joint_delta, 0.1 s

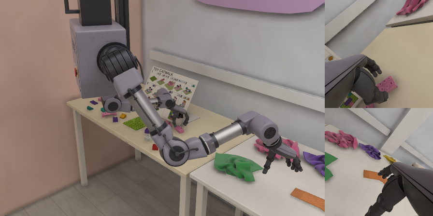R joints 23 23 87 24 -73 -1, 592 -425 195, 0 0 -100, 100 0 0, 96, tips 15 -12 123, 26 105 124, 5 106 125, -16 106 122, -40 102 103. L joints 3 9 86 5 -52 7, 502 342 25, 0 0 -100, -99 -10 0, 49, tips 15 -15 124, 23 -79 125, 5 -79 125, -11 -40 66, -27 -37 59. Torso joints 528. Base. Camera -169 -1262 910, 30 86 -41, 95 -32 1

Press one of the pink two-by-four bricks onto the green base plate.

L502498486498507498495t500496500i500503500m500503500r500500500l500500501 B500500500
